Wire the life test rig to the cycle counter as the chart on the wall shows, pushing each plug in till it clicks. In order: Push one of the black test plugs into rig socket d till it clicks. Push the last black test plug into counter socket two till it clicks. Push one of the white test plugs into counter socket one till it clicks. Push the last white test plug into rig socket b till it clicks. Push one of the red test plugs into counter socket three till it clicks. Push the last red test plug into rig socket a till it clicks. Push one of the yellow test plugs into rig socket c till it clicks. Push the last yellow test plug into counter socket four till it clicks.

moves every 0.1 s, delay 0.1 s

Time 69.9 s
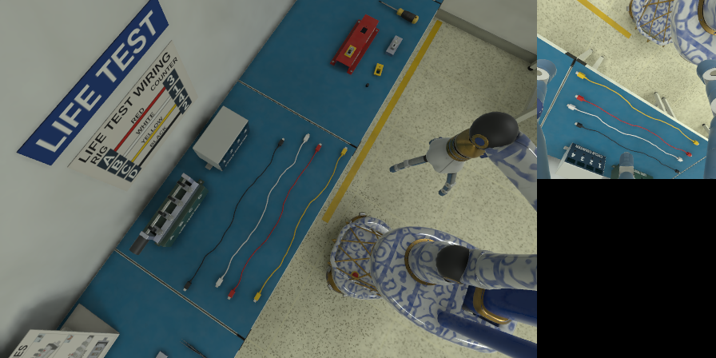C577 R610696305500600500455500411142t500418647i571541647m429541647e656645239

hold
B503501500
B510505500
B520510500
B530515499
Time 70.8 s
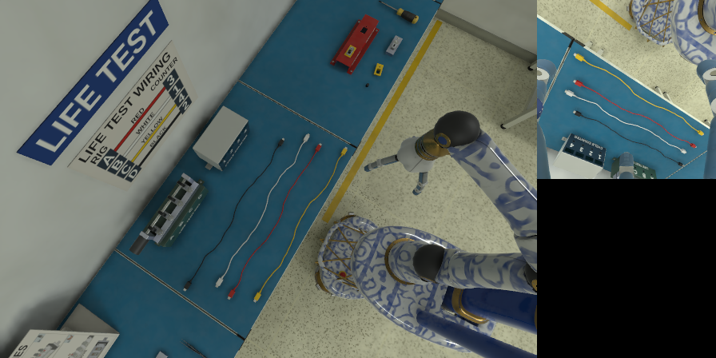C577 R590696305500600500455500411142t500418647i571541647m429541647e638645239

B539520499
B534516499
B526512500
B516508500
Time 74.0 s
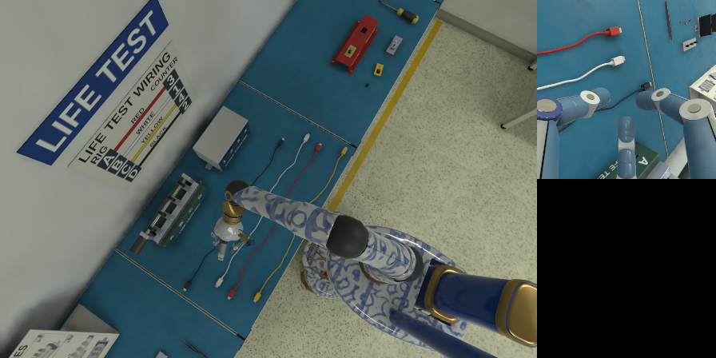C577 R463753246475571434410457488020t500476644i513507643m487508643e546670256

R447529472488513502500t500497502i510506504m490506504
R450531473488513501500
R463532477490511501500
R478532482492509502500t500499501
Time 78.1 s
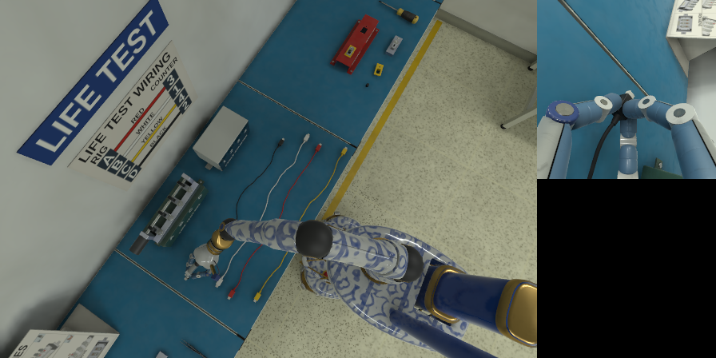C577 R435776229436552443423457547007t500486646i504502641m488509646e531689256

R523499543500528500500t500515493i493496496m515483488e518474500
R522499542500528500500t500515492m515483488
R521498543501528500500
R521498544501528501500
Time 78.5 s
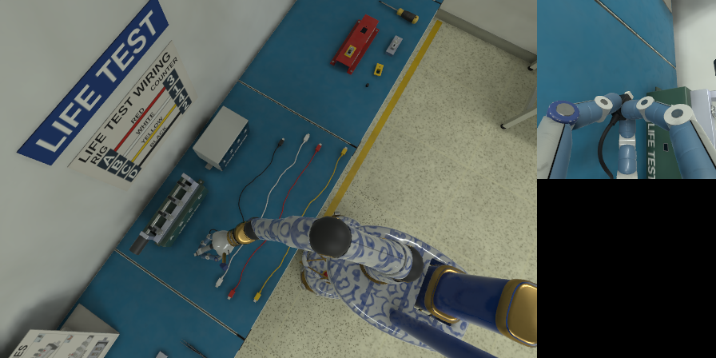C577 R443775248418551473448457574006t500486646i502502641m487508646e539678257

R520498543501528501500
R516499536500524501500
R514501529500520500500i495496496m515482487e495500463
R512502526500517500500e487512431
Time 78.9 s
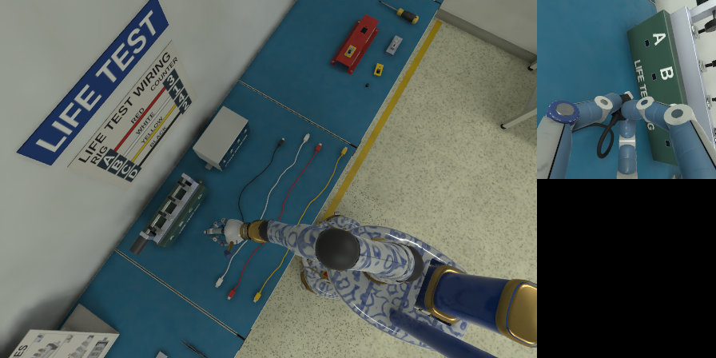C577 R451775266414550503478457587006t500486646i502502641m487508646e542673250

R511501525501517500500e484530405
R510497528502520501500e486549396
R509494531502522502500e491560407
R495499529502522503500i496498497e492569430
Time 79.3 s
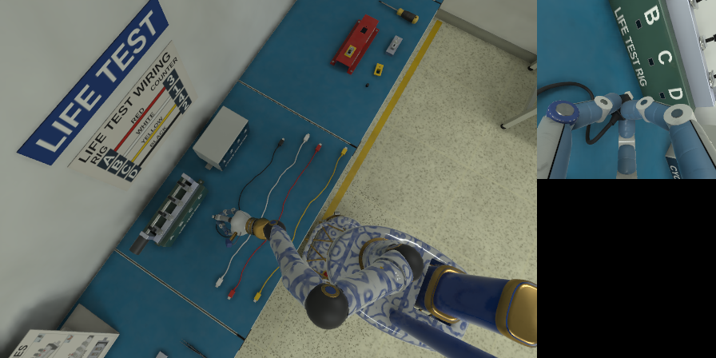C577 R457775278418551525500457590005t500486646i502501640m487508646e537683218

R478510527502522502500e489571458
R471512521501515502500e489555481
R475506514501507501500e491534496
R484501506501502501500i497498498m515481487
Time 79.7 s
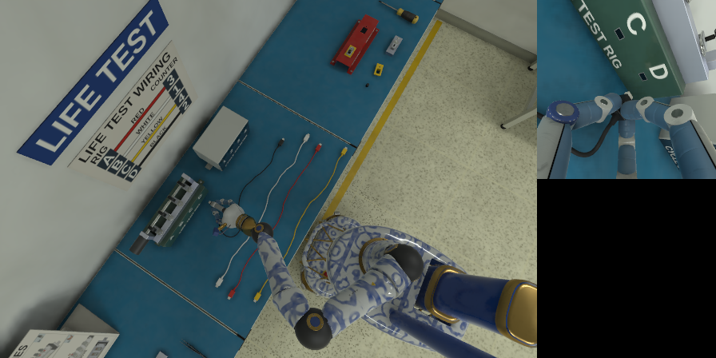C577 R450777290425549545523457587005t500486646i502501640m487508646e533706200

R492500500
hold
R499500499
hold
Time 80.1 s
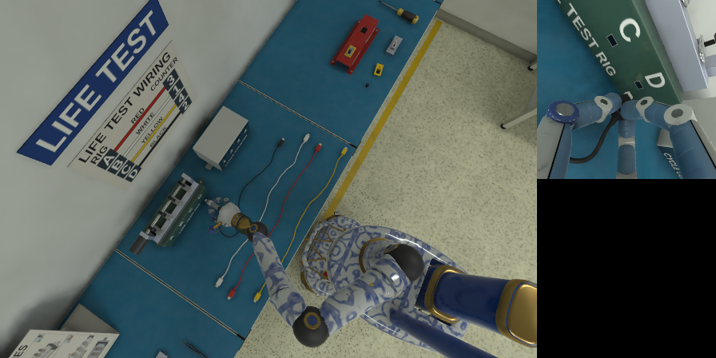C577 R447777291425549546524456587005t500486646i502501640m487508646e531711201

Rt499515492i498499499
hold
R499500499
hold
hold
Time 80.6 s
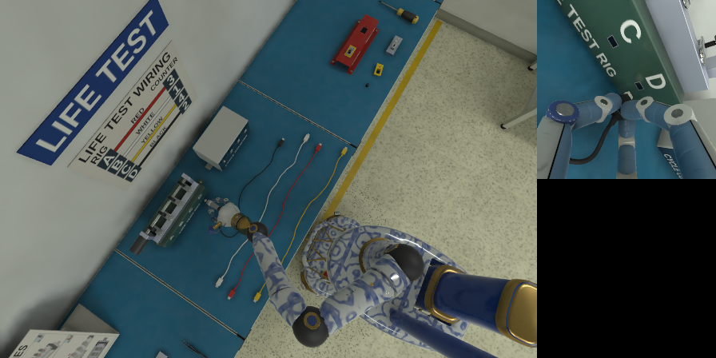C577 R447777290425549545524456587005t500486646i502501640m487508646e531711200

hold
Rt499516492i499499500
R499498501501500501500
R497496503502499503500e499512497
R496495504502499504500e499515496
R496496504e499514497
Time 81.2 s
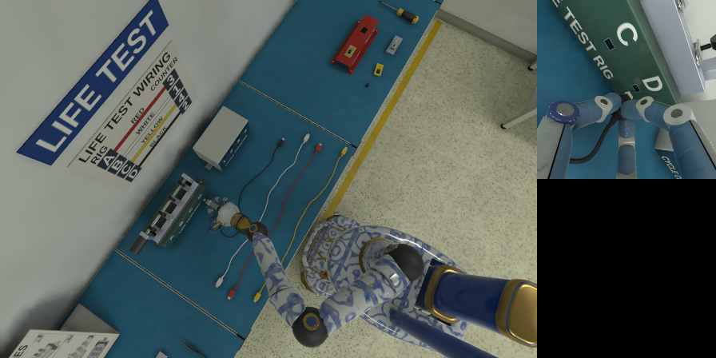C577 R446777291424546546525456586006t500485646i502501641m487508646e531713200

R497499503e499510498
R497500502e499509499
R497500502e499509499
R497500502e499508500
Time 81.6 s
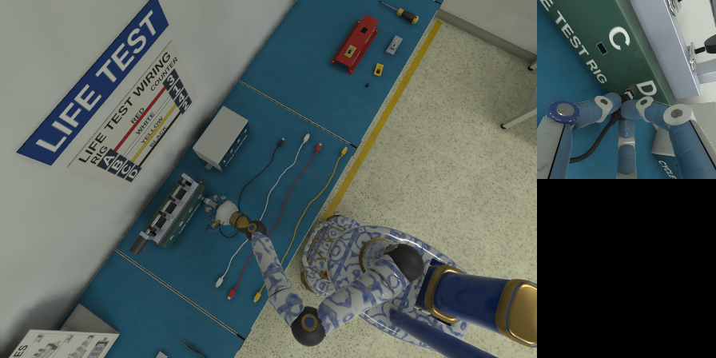C577 R444776292423545546525456586006t500485646i502501641m487508646e531717199

R496500503e498506502
R496500503t499516491i500499500e498503503
R496500503e498502503
Re499500502
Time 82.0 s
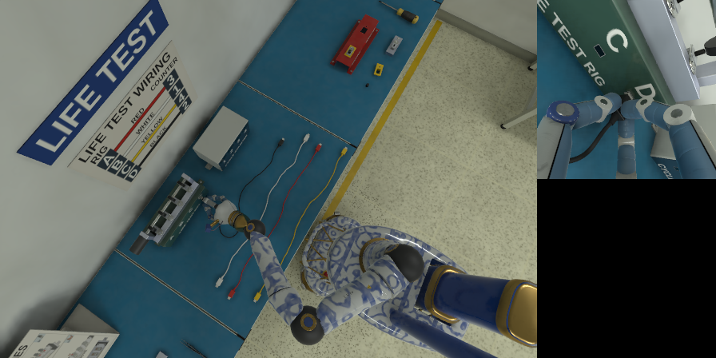C577 R443776292423545546525455586006t500485646i503501641m487507646e530719199

hold
hold
hold
R496500503
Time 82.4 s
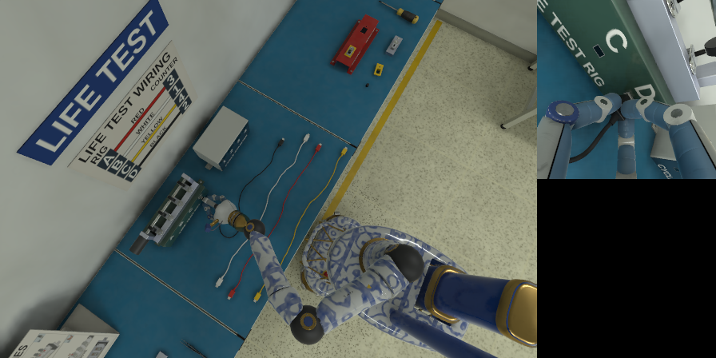C577 R443776293423545546525455586006t500485646i503501641m487507646e530719200

R495500505t499516491
R494501505t499516492
R493501505t499516492
R493501505t499516492
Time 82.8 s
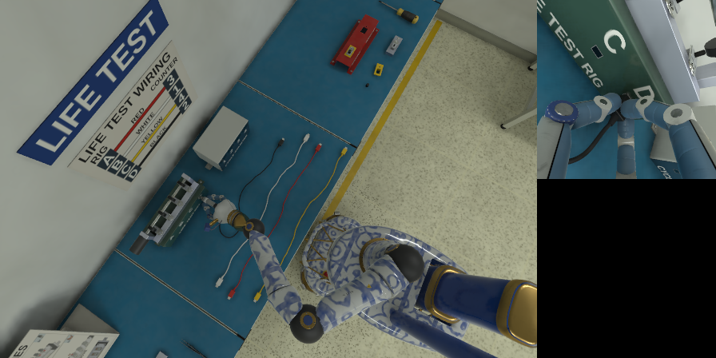C577 R442776293423545546525456586006t500485646i503501641m487507646e530719200

R495501504t499516492
R495501504t499516492
Rt499516491
Rt499516491m515483488
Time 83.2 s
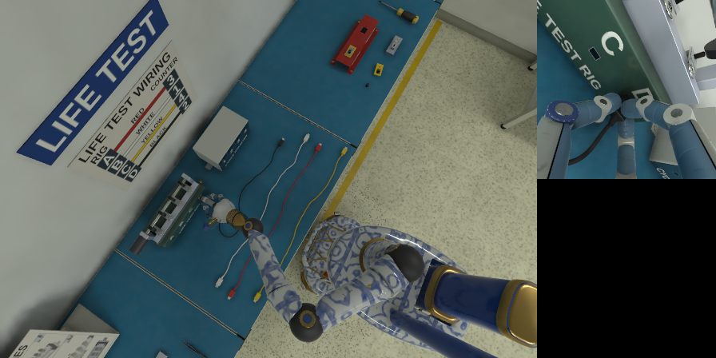C577 R441776294423545546525455586006t500485646i503501641m487507645e529719201

Rt499516491
Rt499512494m512487492
Rt500504499m504495498
R497501503t500499500i501500500m500500501
Rt500499500i501501500m499500500
R499502502t500499500i503502501m499500500
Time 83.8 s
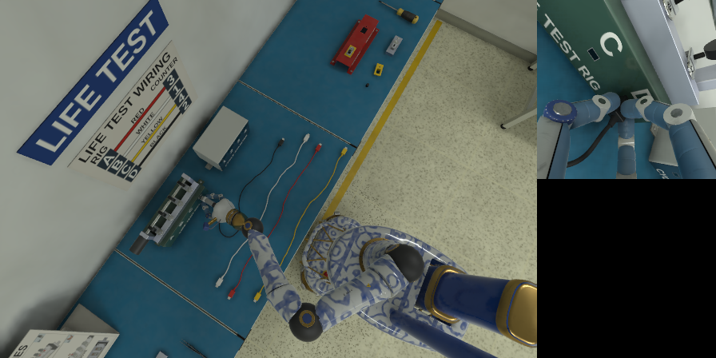C577 R441776294423545546525456586008t500483646i503501641m486508646e529719201

R501501500t500498500m498501500
R502500500t500494500i508505502m495503500
R502500499t500490500i516510504m492504500
R504498498t500493500i515509504m494503500
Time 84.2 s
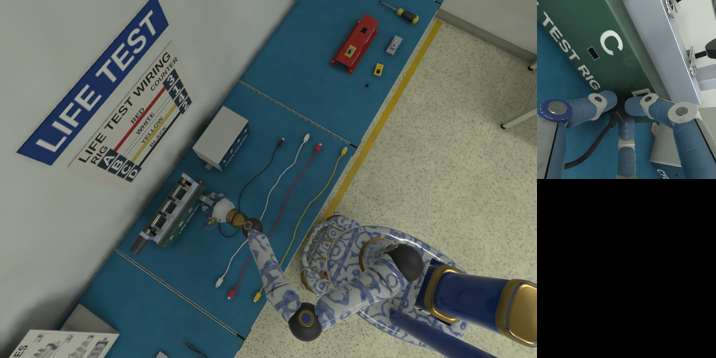C577 R441776294423545546525455586018t500479646i509504642m482510646e529720201

R510491494t500497501
R517484491500501500500
R527484498499508499500i502502501e513491480
R533488510499517499500e513495480
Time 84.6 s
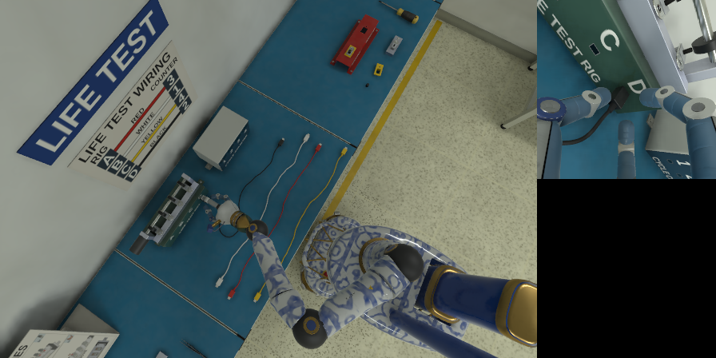C577 R447772292424545547526456586035t500474647i521512646m478512646e532717198

R535493521499524499500e509496487
R534497527499527500500e504490497
R534500531499529500500e499478510
R533500531499529499500
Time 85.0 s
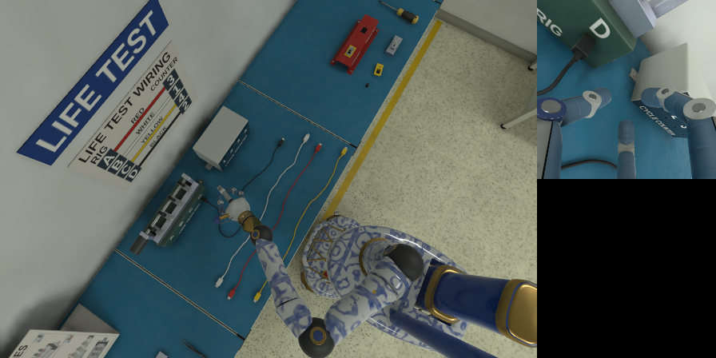C577 R462770301443546568553457573036t500474647i522513646m478513646e535714193

R533500531498529499500
R533500531498529499500
R533500530498529499500
R533500531498529499500e492474550
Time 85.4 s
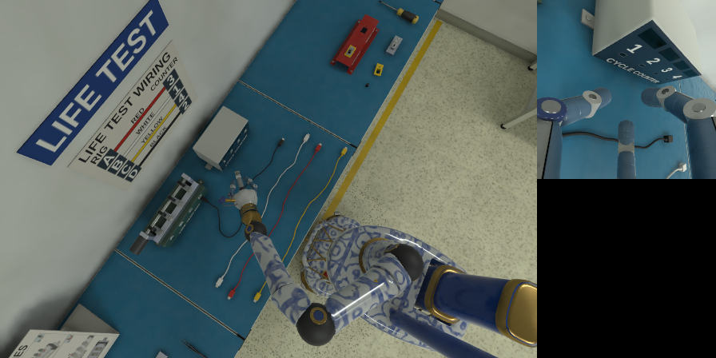C577 R476770315475549584578458548036t500474647i522513646m478513646e533700204

R532501531498529499500e492480553
R532500532498529499500e492487555
R532500532498529499500e494493557
R533501533498528499500e496498559
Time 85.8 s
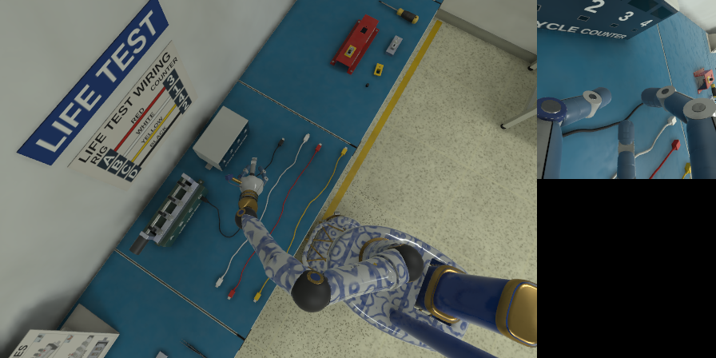C577 R490771329511551586590458514036t500474647i522513646m478513646e529692225

R531504533498527500500e496507556
R528508531498525500500e496514553
R521513525498520499500e498517545
R513515517499513500500e499516535
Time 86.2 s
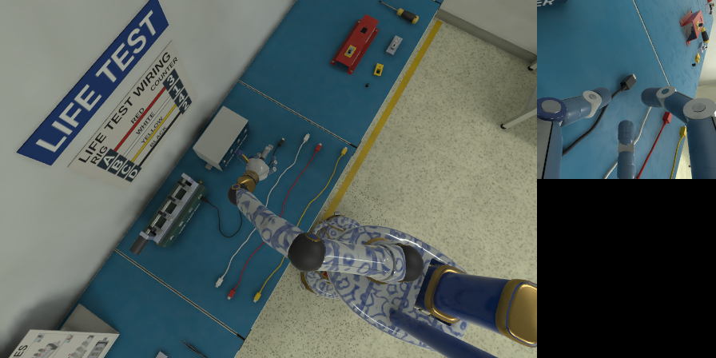C577 R503773342541553574589458481036t500474647i522513646m478513646e527694248

R507510509500507500500
hold
hold
hold
hold
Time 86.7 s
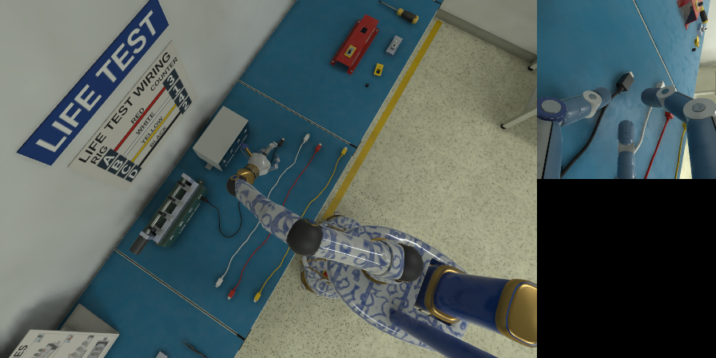C577 R506776345548553570586458473036t500474647i522513646m478513646e527699257

hold
hold
R500499501
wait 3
R504502505500499500500
R508505510500498500500
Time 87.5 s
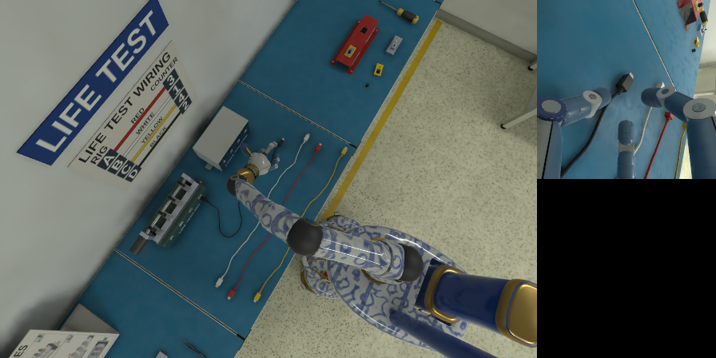C577 R506776345547553570587458474036t500474647i522513646m478512646e527698257

R513507515500497500500
R515508518500496500500
R514509518
R511510514500498500500
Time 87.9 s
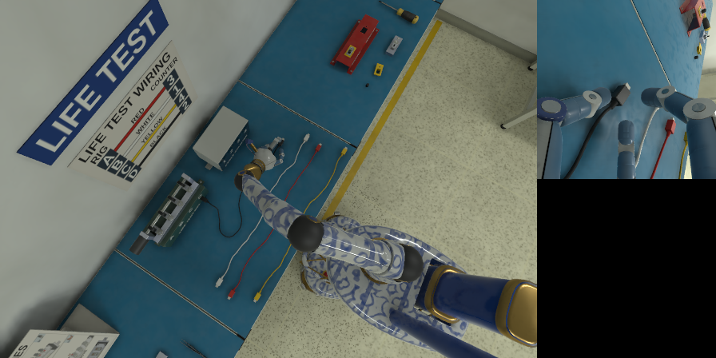C577 R511779352545553572587457477036t500474647i522513646m478513646e528698259

R507508510
R504506506
R502504503
hold
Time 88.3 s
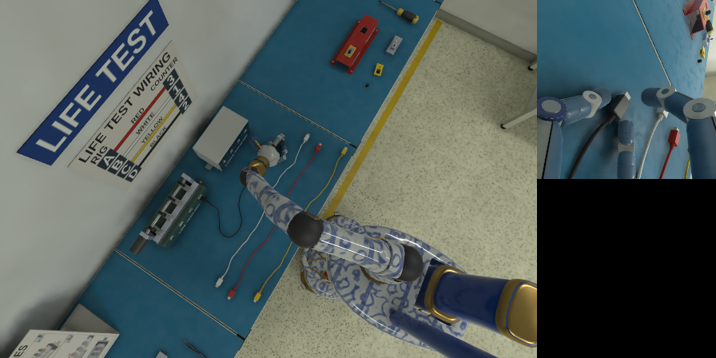C577 R514783356544552573588457478036t500474647i522513646m478513646e528700262

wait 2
R501501500t500507499i496497500m504498500
R502503500t500512499i491494500m509495500
R501503500t500512500i490494500m510495500
R500502500t500501500i498499499m502499499
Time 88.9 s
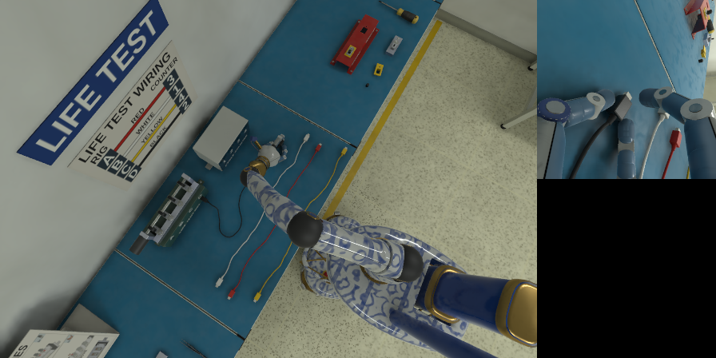C577 R514783356544553573588457478026t500480646i519510647m481511646e527700262

R500501500t500505497i492496496m508495496
Rt500511493i486492491m514490491
R500501500t500515492i482490489m518488489
R500500500i488493492m515488490
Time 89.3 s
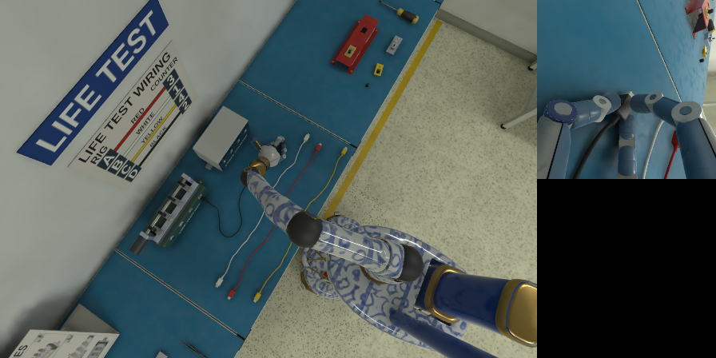C577 R514784356544553573588457478011t500485645i508505643m487509645e527701262

Ri493496496m515487490
R500499500t500508496i499499500m509489494
hold
R500497500
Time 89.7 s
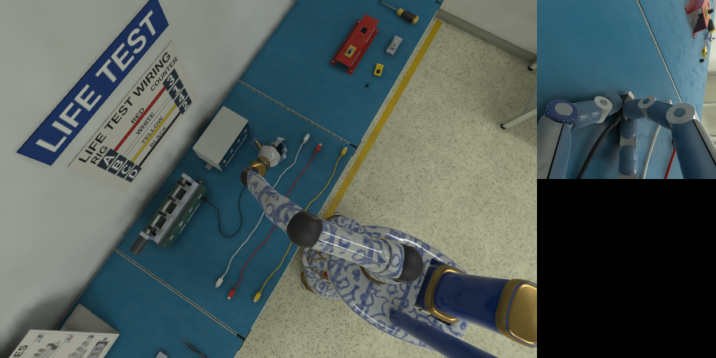C577 R514784356544552573588457478007t500486645i504502641m488510645e527701262

R499490499500497500500m509488494
R497483498500494501500
R493478494501488501500e504477479
R489479490501482500500
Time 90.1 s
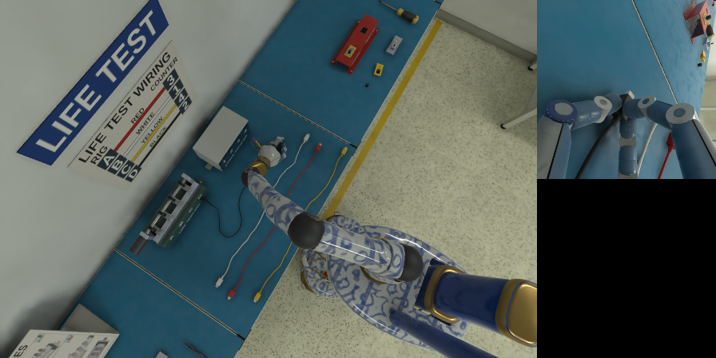C577 R513780356540553575589458482007t500486645i504502641m487509646e528697261

R486486484501476500500t500509496m508487493
R485494482502473500500
R484498482502473500500t500510496i498499499m509486493
R486501484501474500500t500511495e487527436
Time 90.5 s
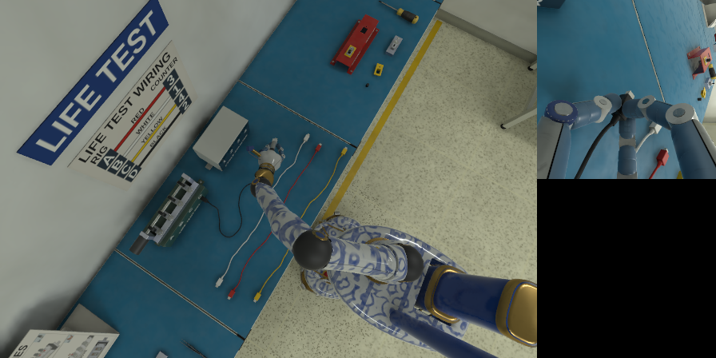C577 R507775350515551585590458510007t500485645i504502641m487508646e530688246

R492504488500479500500t500512494i497498498m511486492
R495499489500485500500t500513493i496498497m513485490
R493495491501488500500t500514492i495497496m514484488
R489494491502487501500m514484489
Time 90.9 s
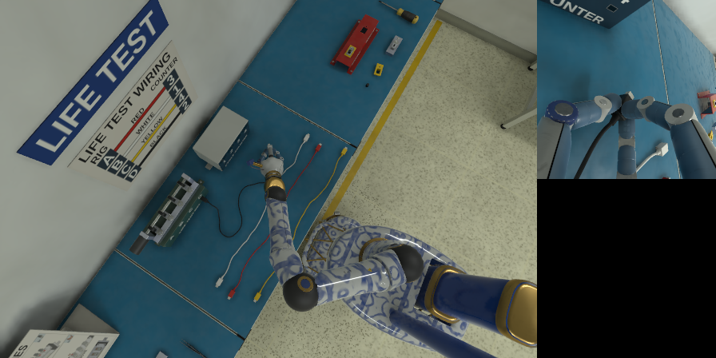C577 R503775345489551585583458536006t500485646i503502640m487508646e524710219

R489498491501484501500t500514493m514483489
R487499488501478501500i496497498
R484498485502473501500
R484497485502471501500
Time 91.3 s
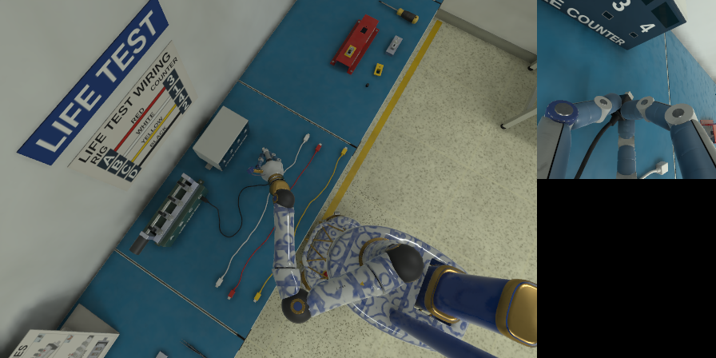C577 R497774339469550581573458554006t500485645i502501640m486508646e526737208

R483498485502471501500e502529511
R483499485501471501500e496508516
R479504493501473501500t500515492i497498498e489490526
R472513507501476501500e484478540
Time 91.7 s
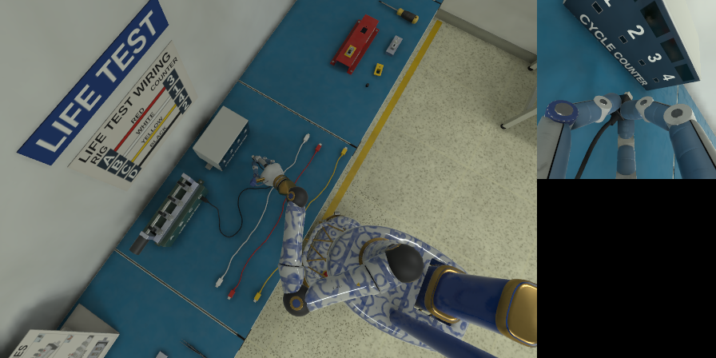C577 R489773331439548563546456577006t500485646i502501640m486507646e527749211

R469515516500482501500e485475543
R475508517t500516491i498499498m514483488e490478532
R484502511499497501500
R494500506
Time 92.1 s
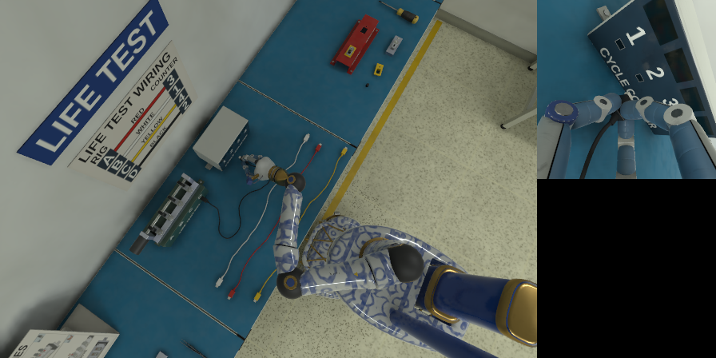C577 R477777335425547547525455586006t500485646i502501640m486507646e521741225

R499500502500500500500t499514492i499499499m514482488
R500500501
hold
hold
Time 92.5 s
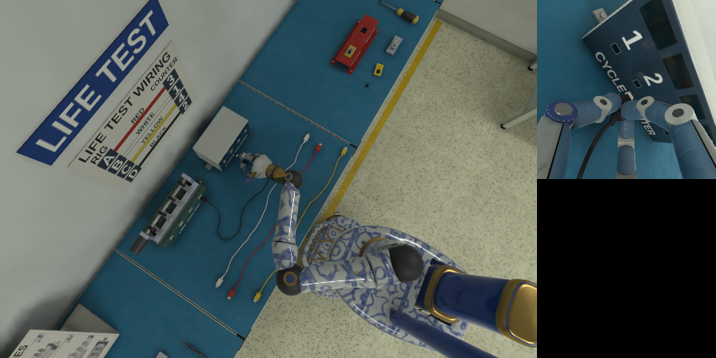C577 R475777336424546546525455586006t500485645i502501640m486507645e521740227

R498499501500499499500
R494497502500499497500t499515492i500499500
R493496503500499497500
R494497503
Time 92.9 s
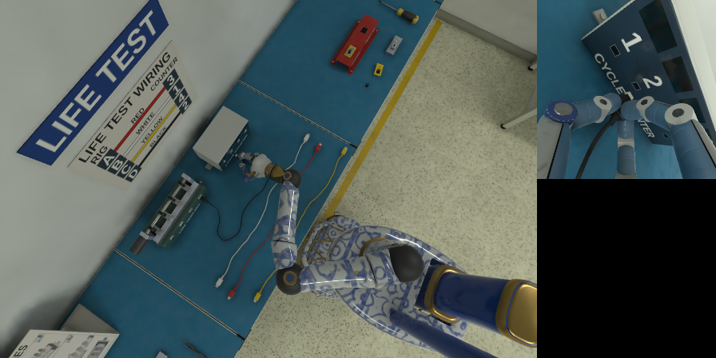C577 R474776336425548546524455586006t500485645i502501640m486507645e521739227

R495499503
R496500503
R496500502
R496500502
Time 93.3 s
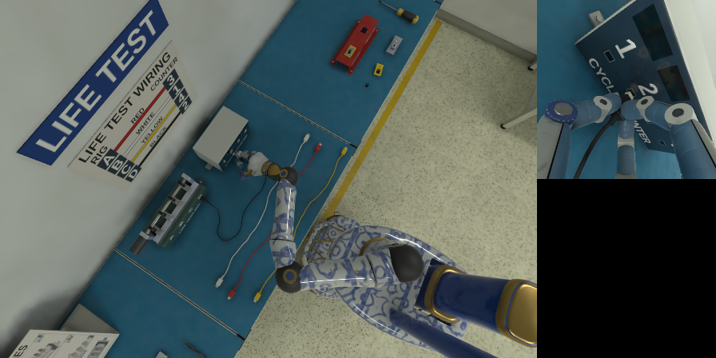C577 R472776338425549545522455586006t500485645i503501640m486507645e520738229

R496500502
R496500503
Rt499515493i500500501
R497500502
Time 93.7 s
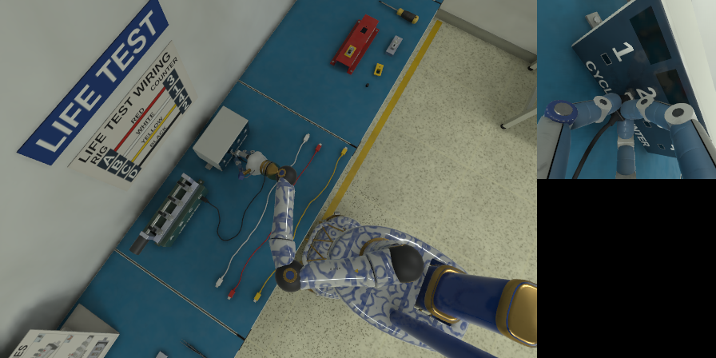C577 R471776338425549545522455586006t500485645i503501640m486507645e520738230

hold
hold
Rt499515492m514484489
R496501502
R494501504
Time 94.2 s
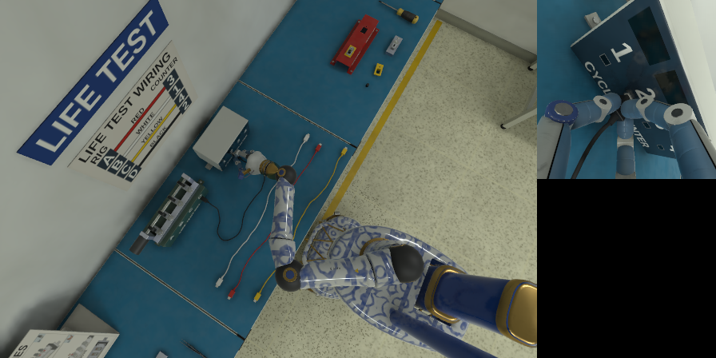C577 R470776338425549545522455586007t500485646i503501641m486507645e520737230

R493501504
R493501505
R493502504
R495501503t499515492i500499499
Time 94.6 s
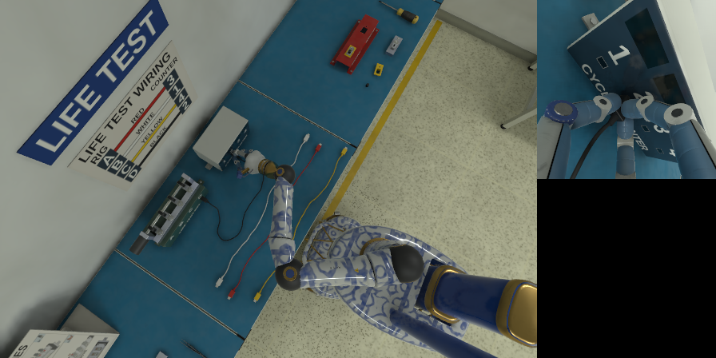C577 R469776339425549545522455586007t500485645i503501641m486507645e520737231

Rt499515492
Rt499515492
Rt499515492
Rt499515492
Rt499511495m512490493
Rt500504498m504496498
R496501502t500499500i501500500m499500500
R497502501t500499500i501501500m499500500
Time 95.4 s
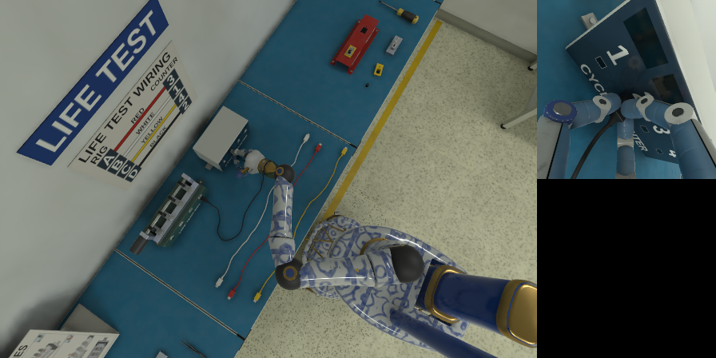C577 R469776340426549545522455586007t500485645i503501640m486507645e520737231

Rt500498500i502502501m499500500
R501501499t500498500i503502501m498500500
Rt500494500i508505502m495502500
R502500499t500492501i513508504m493504500
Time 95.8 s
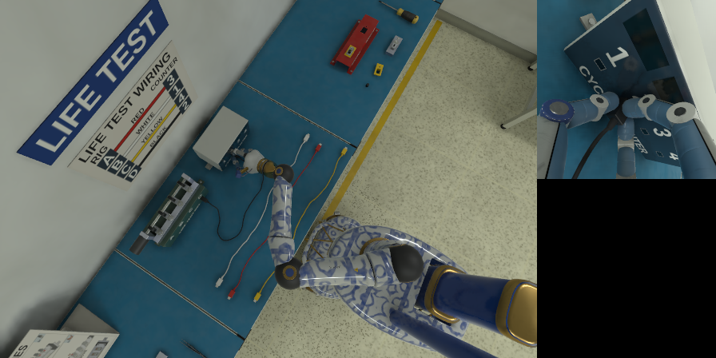C577 R468776340425549545522455586012t500482645i505502641m484508646e520737231

R504498498t500494501i513508504
R510492494i510506504m498503501e501499494
R517485491500501500500i506504503e501495487
R526483491500508500500e502490480
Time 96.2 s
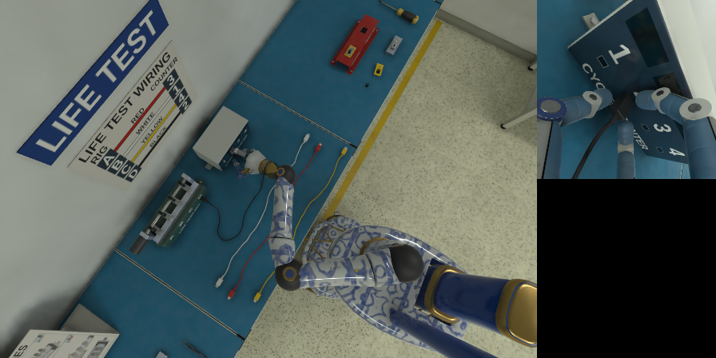C577 R470775338425549545522455586032t500475646i519510645m477512646e520737230

R533486494499515500500e503487473
R536491499499521500500i501501500e505489470
R536497503499525499500
R534500505499527499500
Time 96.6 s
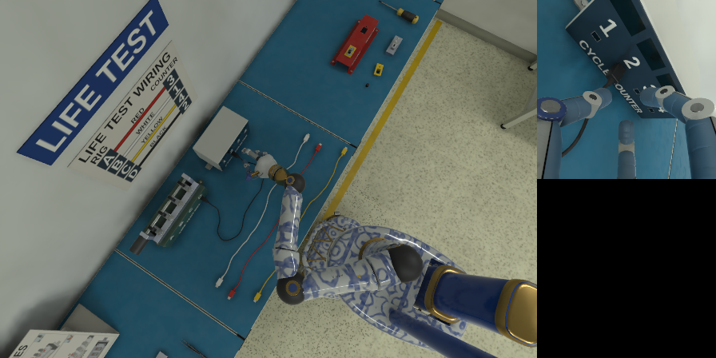C577 R483770336434549557538456581035t500475646i522512647m478513647e522733220

R535502505500528499500
R535501506500528499500
R535500506499529499500
R534500506499529500500
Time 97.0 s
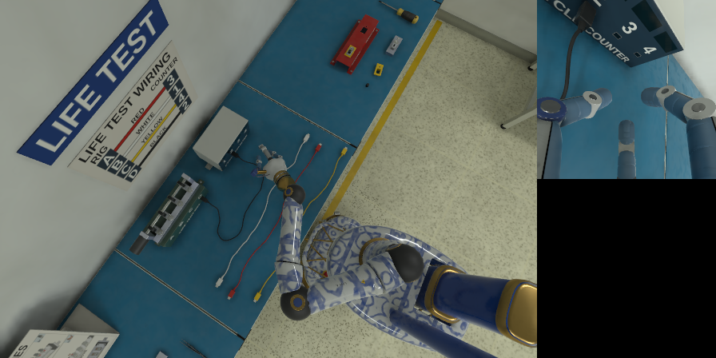C577 R499770340460550577565457562035t500475646i522513647m478513647e524726212

R534500505500528500500
R534500505500528499500
R533499506499528499500
R532498507499527500500
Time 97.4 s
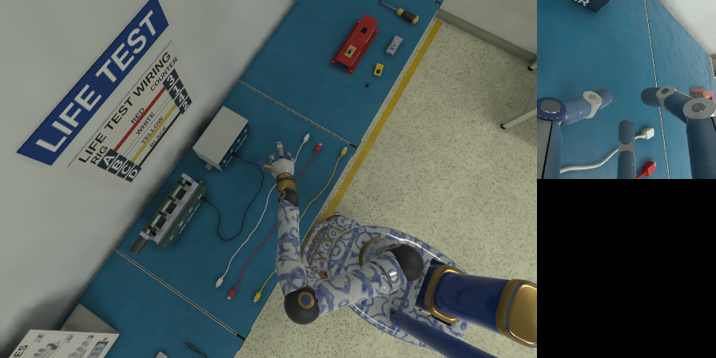C577 R514771343493551586585458532035t500475646i522513647m478513647e526705216

R532499507499528500500
R531503509499527499500e508479547
R529508512498525499500e502496542
R521513514498520500500
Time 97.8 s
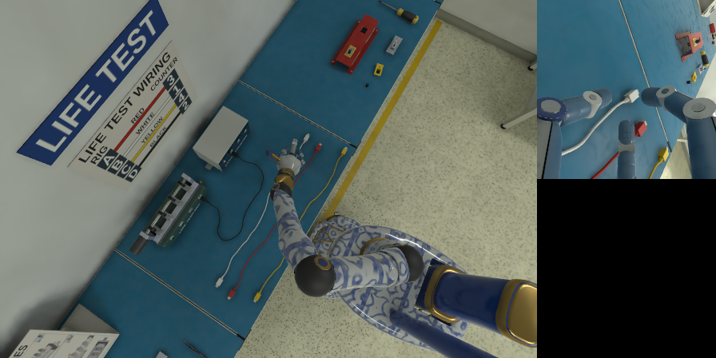C577 R528771346525552582591458499035t500475646i522513647m478513647e531687236

R513514513499514500500
R506510508
R502504503500502500500
hold
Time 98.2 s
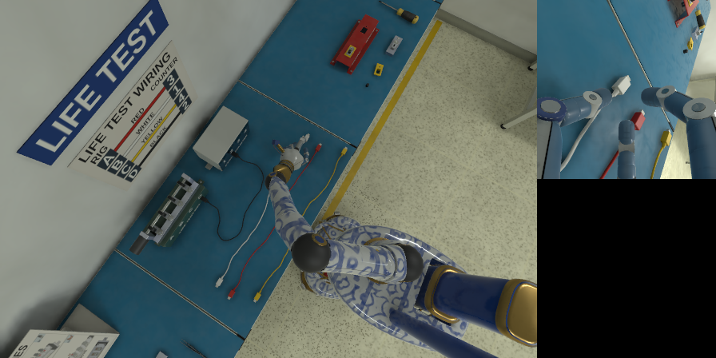C577 R535776351541553574588457481035t500475646i522513647m478513647e529690247

hold
R503502505
R506505510
R509508516500501500500
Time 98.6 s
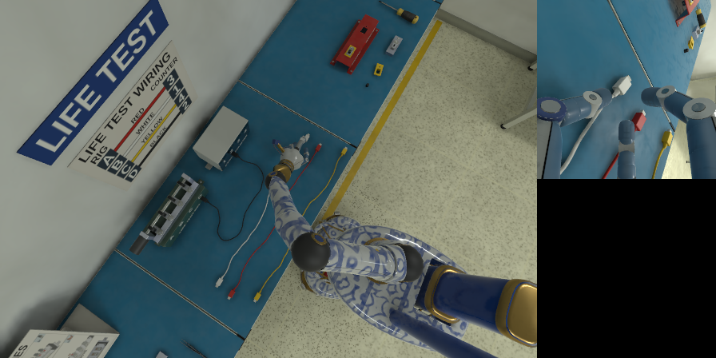C577 R535777352542553574588457481035t500475646i522513647m478513647e529690248

R510510518
R510510516500501500500
R508509512
R505508508
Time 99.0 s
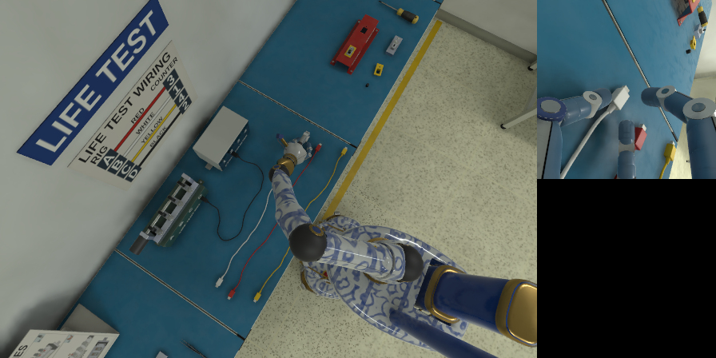C577 R539780358543553573588457479035t500475646i522513647m478513647e528694254

R504506506
R502503503
hold
R500500500
